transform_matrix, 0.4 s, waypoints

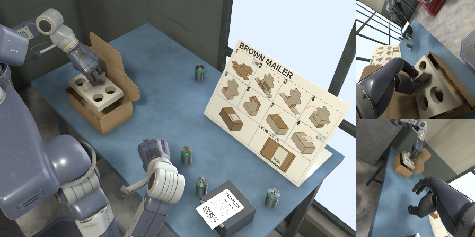R 297 -226 964, 28 26 -93, 33 88 34, 42, tips 15 18 125, 24 75 126, 6 75 126, -10 40 66, -21 39 60. L 380 173 951, 29 0 -96, -1 100 0, 1, tips 15 -37 124, 24 -52 126, 6 -52 125, -10 -43 56, -22 -42 51. Base. Camera -82 -747 1864, 45 49 -75, 73 -68 0
right matrix: -0.902 0.331 0.277 0.297 0.401 0.879 0.257 -0.226 -0.159 0.344 -0.926 0.964; gripper: 0.042; thumb: 0.015 0.018 0.125; index: 0.024 0.075 0.126; middle: 0.006 0.075 0.126; ring: -0.010 0.040 0.066; little: -0.021 0.039 0.060
left matrix: -0.956 -0.014 0.292 0.380 -0.013 1.000 0.003 0.173 -0.292 -0.001 -0.956 0.951; gripper: 0.001; thumb: 0.015 -0.037 0.124; index: 0.024 -0.052 0.126; middle: 0.006 -0.052 0.125; ring: -0.010 -0.043 0.056; little: -0.022 -0.042 0.051
base: 0.000 0.000 0.000

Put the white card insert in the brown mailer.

right matrix: -0.902 0.331 0.278 0.297 0.401 0.879 0.257 -0.227 -0.159 0.343 -0.926 0.964; middle: 0.006 0.075 0.125; little: -0.021 0.040 0.059
left matrix: -0.956 -0.006 0.292 0.381 -0.019 0.999 -0.044 0.171 -0.291 -0.048 -0.955 0.910; thumb: 0.018 -0.056 0.116; index: 0.021 -0.041 0.121; middle: 0.005 -0.044 0.120; ring: -0.011 -0.043 0.056
